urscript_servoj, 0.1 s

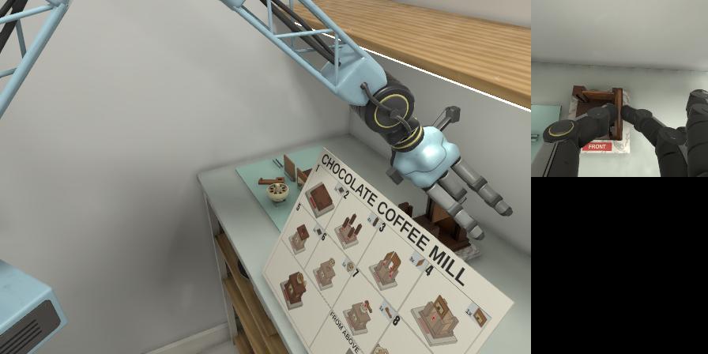R joints 39 38 -3 96 8 9 79, 715 -569 964, 45 -40 -80, -61 -79 5, 0, tips 0 -13 175, 30 102 174, 0 10 178, -30 97 176. Torso joints 472. Base. Camera -17 -640 1438, 71 47 -52, 51 -85 -8
servoj([0.6733, 0.6685, -0.0551, 1.6779, 0.1394, 0.1590, 1.3826])
rq_move(255)
set_thumb([0.000, -0.013, 0.175])
set_index([0.030, 0.102, 0.174])
set_middle([0.000, 0.010, 0.178])
set_ring([-0.030, 0.097, 0.176])
set_torso([0.472])
set_base([0.000, 0.000, 0.0000])

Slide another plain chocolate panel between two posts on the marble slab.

servoj([0.6944, 0.6722, -0.0192, 1.6717, -0.0536, 0.1554, 1.5684])
set_thumb([0.000, -0.003, 0.171])
set_index([0.030, 0.108, 0.169])
set_middle([0.000, -0.007, 0.170])
set_ring([-0.030, 0.096, 0.176])
